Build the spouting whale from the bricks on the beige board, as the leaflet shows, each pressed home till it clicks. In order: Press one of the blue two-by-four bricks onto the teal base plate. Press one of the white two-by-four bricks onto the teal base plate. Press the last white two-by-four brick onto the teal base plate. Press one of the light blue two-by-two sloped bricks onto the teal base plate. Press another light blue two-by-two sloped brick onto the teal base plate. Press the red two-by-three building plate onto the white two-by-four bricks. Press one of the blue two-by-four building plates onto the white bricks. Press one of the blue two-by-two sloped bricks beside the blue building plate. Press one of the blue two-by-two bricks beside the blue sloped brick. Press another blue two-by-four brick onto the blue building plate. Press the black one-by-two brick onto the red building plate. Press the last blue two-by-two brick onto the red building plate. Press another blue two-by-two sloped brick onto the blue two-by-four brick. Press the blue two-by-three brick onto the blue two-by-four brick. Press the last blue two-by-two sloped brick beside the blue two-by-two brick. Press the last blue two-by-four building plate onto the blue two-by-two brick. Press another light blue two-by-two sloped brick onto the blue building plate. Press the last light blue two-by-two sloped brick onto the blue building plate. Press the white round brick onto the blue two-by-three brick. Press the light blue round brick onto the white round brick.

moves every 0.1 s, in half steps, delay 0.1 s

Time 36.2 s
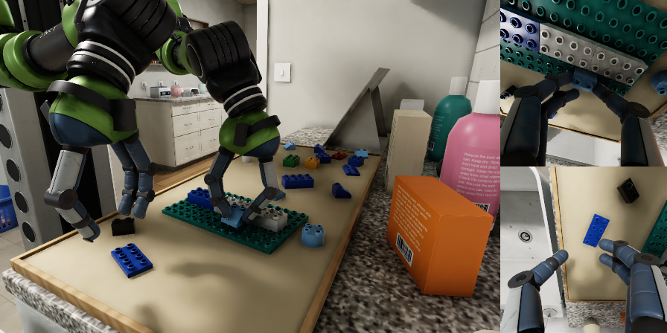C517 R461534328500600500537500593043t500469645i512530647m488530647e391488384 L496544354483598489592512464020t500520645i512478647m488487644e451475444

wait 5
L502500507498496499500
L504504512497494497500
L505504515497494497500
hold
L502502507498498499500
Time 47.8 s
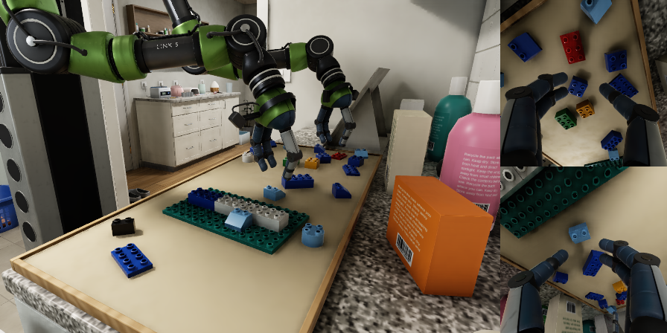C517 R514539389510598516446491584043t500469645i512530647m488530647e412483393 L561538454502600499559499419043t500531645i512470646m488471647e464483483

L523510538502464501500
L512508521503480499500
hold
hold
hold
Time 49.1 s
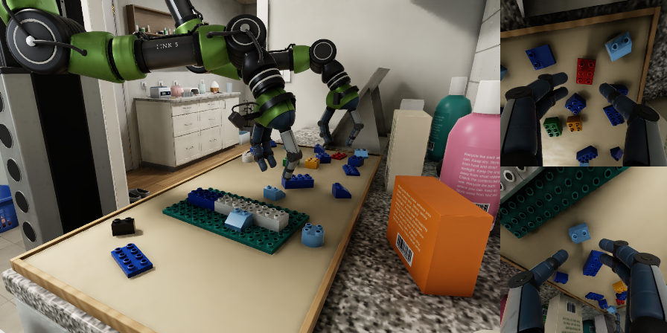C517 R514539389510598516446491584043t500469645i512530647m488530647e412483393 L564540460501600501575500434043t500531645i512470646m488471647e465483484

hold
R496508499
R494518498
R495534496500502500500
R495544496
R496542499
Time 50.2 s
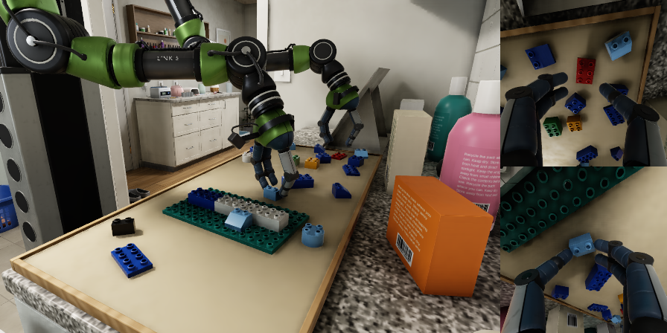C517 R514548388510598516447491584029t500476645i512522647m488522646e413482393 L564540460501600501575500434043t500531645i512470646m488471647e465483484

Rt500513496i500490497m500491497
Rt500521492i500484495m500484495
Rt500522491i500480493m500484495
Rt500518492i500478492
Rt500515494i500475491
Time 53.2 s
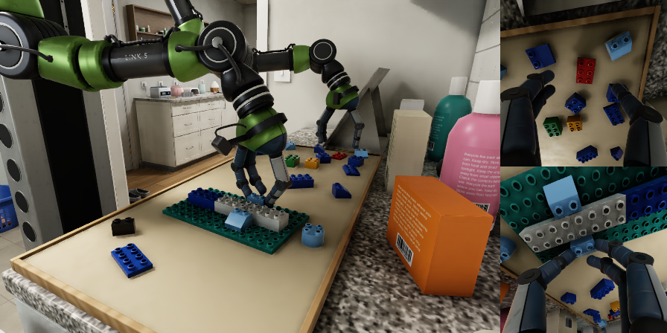C517 R506544370504598520431488572019t500481645i512523647m488511644e406485387 L564540460501600501575500434105t500562648i512440650m488440650e465483484

hold
hold
hold
R499502496501506498500t500509497i500486496 L498500499t500492500i500508500m500508500
R500504494501512498500 Lt500488500i500512500m500512500
R499504491t500508498m500501500 Lt500489499i500511499m500510499
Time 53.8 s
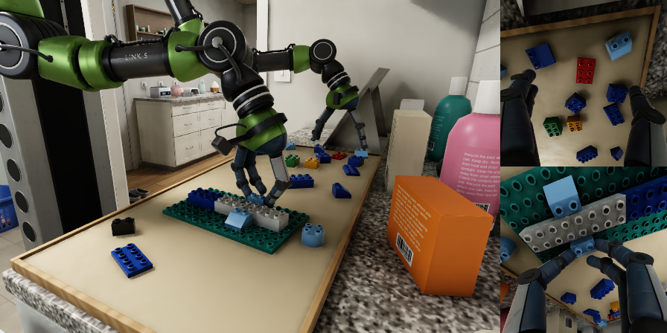C517 R506544370505598520432488572019t500481645i512523647m488511644e406485387 L564540460501600501575500434122t500570646i512432647m488431648e465483484

Rt500507498 Lt500490499i500510499m500510499
R496502494 Lt500489500i500511500m500511500
R496502499 Lt500488500i500512500m500512500
R496504499 Lt500488500i500512499m500512500
R497504501 Lt500489496i500512494m500511496
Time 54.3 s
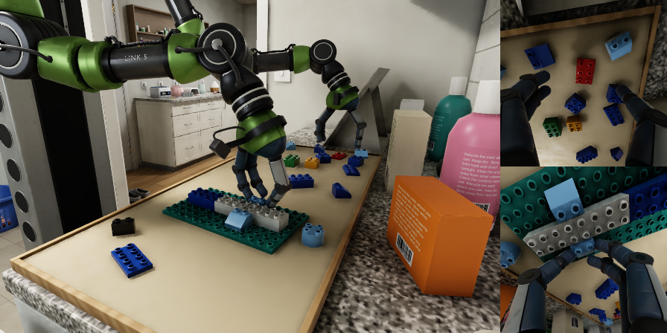C517 R506545369506598520435489575019t500481645i512523647m488512644e406485387 L564540460501600501575500434085t500552646i512450647m488449647e465483484

R497508501 Lt500488491i500513489m500512491
R497512501 Lt500486485i500513486m500513485
R497516501 Lt500488488i500511490m500512488
R496518501 Lt500489493i500510495m500511493
R496518501 Lt500490497i500510498m500510497
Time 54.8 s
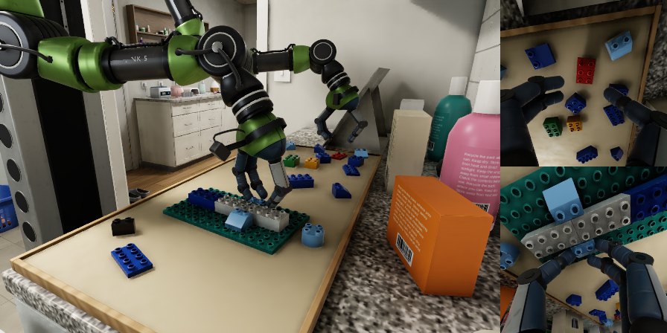C517 R506547369506598520435489575019t500481645i512523647m488512644e407484387 L564540460501600501575500434045t500532631i512470632m488469632e465482484

Lt500490499i500506499m500511499
R496514501t500508498i500484495m500499500 Lt500494500i500505500m500505500
R496514501i500483495 Lt500495500i500505500m500505500
Rt500509498m500498500 Lt500496498i500504499m500502499
Ri500484495 Lt500498500i500503500m500502500
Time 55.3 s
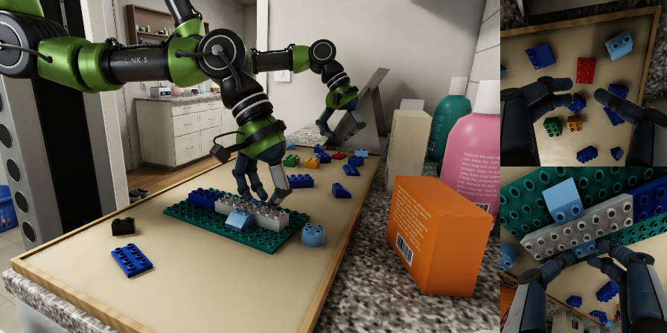C517 R506547369506598519435489575018t500482644i512524647m488511644e407484387 L564540460501600501575500434023t500521630i512480631m488480631e465482484

Rt500508498 Lt500496498i500503499m500503499
Rt500507498i500484496m500501500 Lt500501500i500500501m500500501
Rt500506498i500485496 Lt500501500m500500501
Rt500504499i500488497 L498500499t500501501
R496506501t500501500i500496499m500499500 L498508499
R498500499500500500500t500499500i500501500m500499500 L496516499498500499500
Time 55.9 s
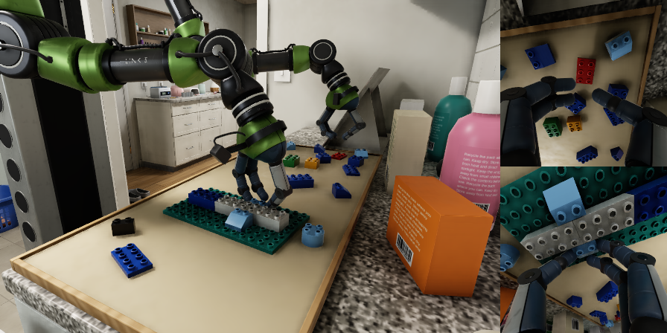C517 R507547369506598519435489575018t500482644i512525647m488511644e407484387 L564541460501600501575500434020t500519629i512482631m488482631e465482484

Rt500498500i500502500m500502500 L496522499497500501500i500500499
R498498499t500496500i500503500m500504500 L496526499
Rt500495500i500503500m500505500 L496524501
R496492501t500488501i500508500m500515502 L497522501
R496478499t500487501i500505500m500515502 L497514501
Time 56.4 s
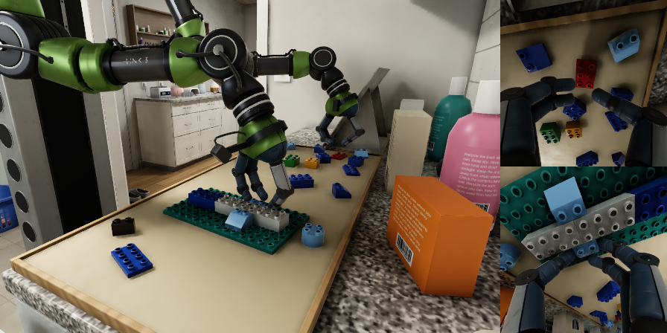C517 R507547368506598519435489575030t500476644i512530647m488517644e407485387 L564546460500600500575500434020t500519629i512482630m488482631e465482484

R494464498500506500500t500490501i500501500m500512502 L498508499
R485456488501524503500t500497501i500497500
R469458479502548507500m500503501
R454466469503580510500t500502500
R445474464504604508500
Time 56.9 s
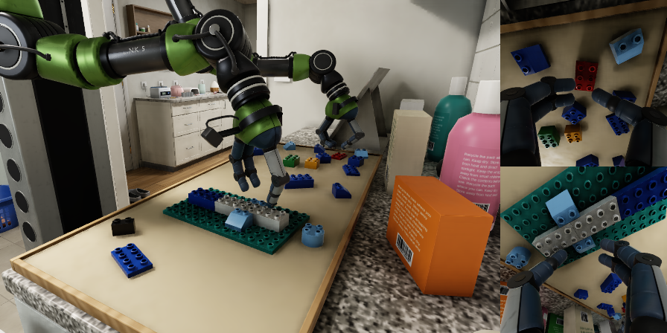C517 R503540366508598519453487587044t500468646i512530647m488529647e405485387 L564547459500600500575500434020t500519629i512482630m488482631e465482484

R442484461504622501500m500501500
R442490461506632494500
R443494463511636487500
R447496464515636480500
R450498468522636474500
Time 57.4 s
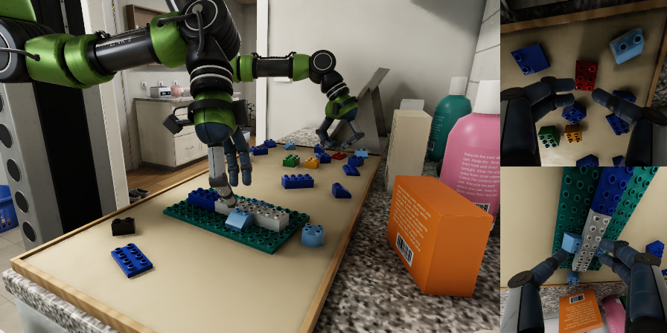C517 R493537358526596511536480591044t500469645i512530647m488530647e400487387 L564547459500600500575500434020t500519629i512482630m488482631e465482484

R452500468525634471500
R455500471531634466500
R454500473535632466500
R456502474541632468500
R458502475546630472500
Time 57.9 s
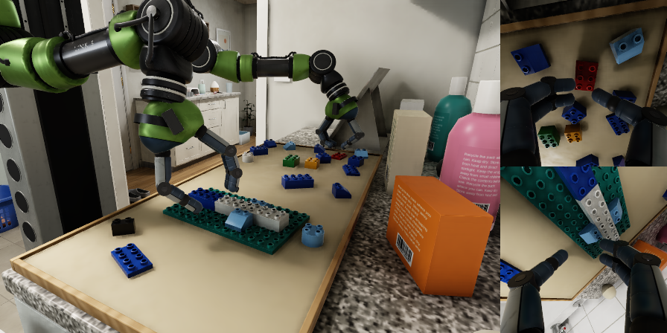C517 R485537352550586494585452521044t500469645i512530647m488530647e390489387 L564547459500600500575500434020t500519629i512482630m488482631e465482484

R461500473552630478500
R461500473555628483500
R461500473558628491500
R461500473560628498500
R461498472561628507500
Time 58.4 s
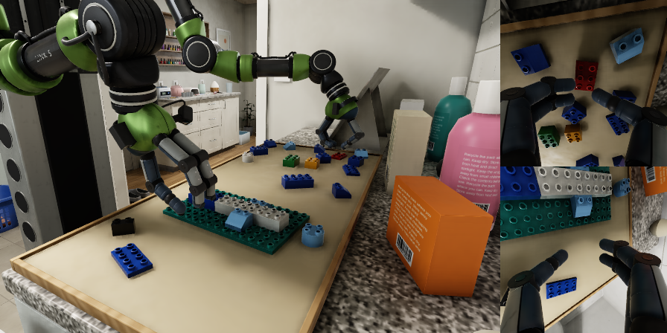C517 R478538346547586480557453433044t500469645i512530647m488530647e385489387 L564547459500600500575500434020t500519629i512482630m488482631e465482484

R462498470561626513500
R462500470560626521500
R460502469557626526500
R461502467551624529500
R457502466544620530500
